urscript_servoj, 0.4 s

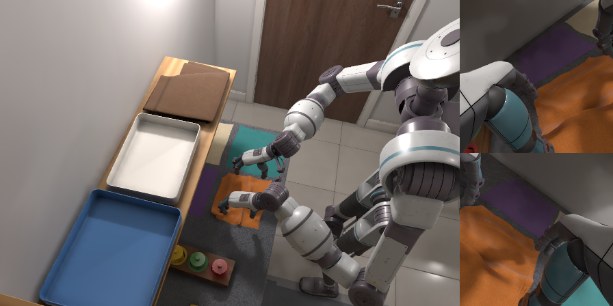R joints 36 36 -68 121 5 -83 71, 492 -32 72, 2 0 -100, 100 1 2, 92, tips 22 2 153, 30 114 155, 6 114 155. L joints 3 23 -19 124 4 -76 27, 500 162 75, 2 0 -100, -100 3 -2, 86, tips 22 -4 154, 30 -110 155, 6 -111 155. Torso joints 569. Base. Camera 420 898 1522, 10 -57 -82, -97 -23 4
servoj([0.6257, 0.6332, -1.1867, 2.1058, 0.0835, -1.4543, 1.2476]) # right
rq_move(59) # right
set_thumb([0.022, 0.002, 0.153]) # right
set_index([0.030, 0.114, 0.155]) # right
set_middle([0.006, 0.114, 0.155]) # right
servoj([0.0451, 0.3999, -0.3370, 2.1558, 0.0671, -1.3337, 0.4736]) # left
rq_move(70) # left
set_thumb([0.022, -0.004, 0.154]) # left
set_index([0.030, -0.110, 0.155]) # left
set_middle([0.006, -0.111, 0.155]) # left
set_torso([0.569])
set_base([0.000, 0.000, 0.0000])

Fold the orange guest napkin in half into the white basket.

servoj([0.6199, 0.6325, -1.2048, 2.0919, 0.0616, -1.4422, 1.2704]) # right
rq_move(128) # right
set_thumb([0.022, 0.019, 0.153]) # right
set_index([0.030, 0.096, 0.155]) # right
set_middle([0.006, 0.096, 0.155]) # right
servoj([0.0447, 0.4038, -0.3437, 2.1277, 0.0752, -1.2955, 0.4603]) # left
rq_move(122) # left
set_thumb([0.022, -0.017, 0.154]) # left
set_index([0.030, -0.100, 0.155]) # left
set_middle([0.006, -0.099, 0.155]) # left
set_torso([0.568])
